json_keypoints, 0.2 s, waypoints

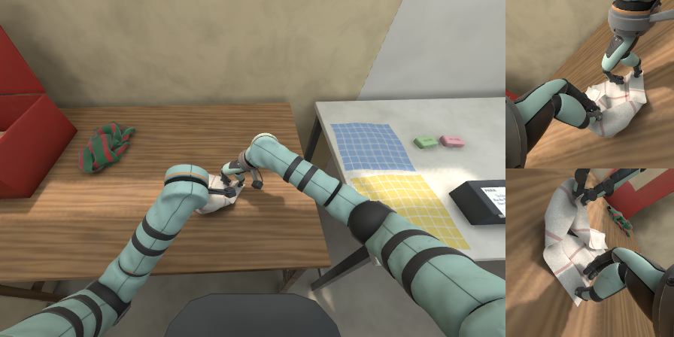R 503 66 813, 0 0 -100, 26 97 1, 25, tips 12 18 105, 18 56 106, 3 55 105. L 422 136 887, 0 0 -100, -95 -30 0, 0, tips 14 -29 104, 18 -40 105, 4 -36 104. Base. Head 0 46. Camera 130 0 1375, 61 0 -79, 0 -100 0
{"right": {"points": [502.7, 65.1, 932.7, 497.4, 43.8, 812.6, 509.1, 87.3, 812.8], "thumb": [12.5, 17.9, 104.5], "index": [17.8, 56.1, 105.5], "middle": [3.3, 55.1, 105.2]}, "left": {"points": [422.7, 135.9, 1006.6, 412.7, 133.0, 886.6, 431.8, 138.9, 886.6], "thumb": [13.9, -28.8, 104.1], "index": [18.1, -40.2, 104.9], "middle": [3.9, -36.4, 104.2]}, "base": [0.0, 0.0, 0.000], "head": [0.000, 0.799]}

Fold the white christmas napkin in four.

{"right": {"points": [503.7, 67.2, 929.1, 499.6, 50.7, 809.0, 508.8, 84.9, 809.2], "thumb": [12.6, 22.5, 104.5], "index": [17.8, 50.1, 105.5], "middle": [3.3, 50.1, 105.2]}, "left": {"points": [423.0, 135.9, 1006.6, 412.9, 133.1, 886.6, 432.0, 139.0, 886.5], "thumb": [16.1, -55.2, 92.0], "index": [14.9, -21.3, 94.6], "middle": [4.0, -29.6, 100.0]}, "base": [0.0, -0.2, 0.000]}
